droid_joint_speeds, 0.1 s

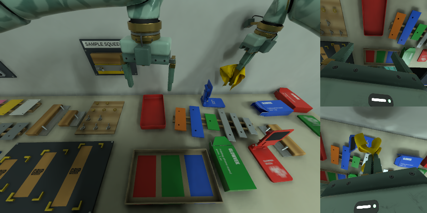R joints 122 37 -91 52 -126 124 128, 661 -339 1035, 10 6 -99, 43 -90 -2, 3. L joints 134 17 -94 90 157 -116 104, 486 39 1056, 0 -1 -100, -15 -99 1, 110. Torso joints 203. Base. Camera 210 5 1237, 71 0 -71, 1 -100 0

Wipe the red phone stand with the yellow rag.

[0.01, 0.00, 0.00, 0.04, -0.01, 0.01, 0.03, 0.95, 0.00, 0.04, 0.01, 0.04, 0.00, 0.01, 0.00, 0.00, 0.000, 0.007, -0.226, -0.23]
